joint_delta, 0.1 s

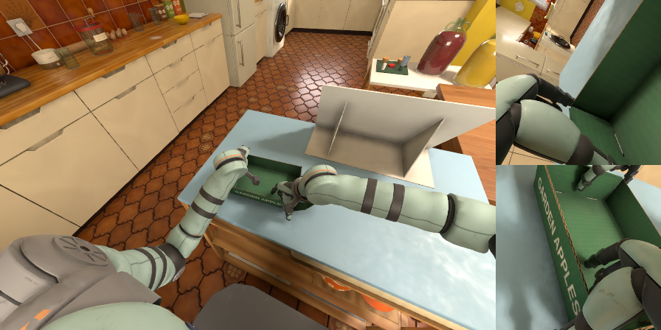R joints 81 25 -84 93 75 -55 64, 427 100 14, -23 5 -97, 66 74 -12, 64, tips 13 -11 103, 12 94 102, 5 37 63. L joints 18 13 -4 116 14 -94 44, 519 281 40, 21 26 -94, -96 -14 -25, 57, tips 20 7 103, 13 -88 104, 5 -37 62. Torso joints 224. Base. Camera 141 36 545, 56 33 -76, 44 -90 -7

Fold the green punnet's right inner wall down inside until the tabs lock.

R505486488473539486487485t500500500i501480505m500500500 L501504503498507500494499t490499500i500499500m500500500 B500500500
